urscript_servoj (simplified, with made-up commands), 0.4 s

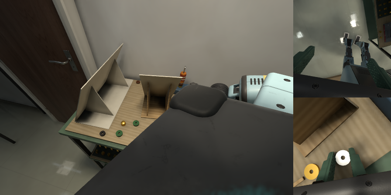R joints 101 120 -121 129 -121 30 14, 260 -503 40, 53 6 -85, 11 -99 0, 29. L joints 151 59 -91 131 -47 102 -103, 260 239 389, 0 0 -100, 0 -100 0, 110. Torso joints 483. Base. Head -46 46. Camera 114 -58 557, 49 -50 -71, -72 -70 0
right: servoj([1.7567, 2.0972, -2.1128, 2.2587, -2.1138, 0.5235, 0.2490])
right: rq_move(189)
left: servoj([2.6327, 1.0343, -1.5897, 2.2943, -0.8208, 1.7797, -1.8038])
left: rq_move(0)
set_torso([0.483])
set_base([0.000, 0.000, 0.0000])
set_head([-0.8001, 0.7949])

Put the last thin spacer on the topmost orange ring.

right: servoj([1.7241, 2.1047, -1.8178, 2.2339, -1.8639, 0.7006, 0.2039])
right: rq_move(195)
left: servoj([2.6336, 1.0343, -1.5893, 2.2945, -0.8204, 1.7796, -1.8034])
set_base([0.000, 0.000, -0.0001])
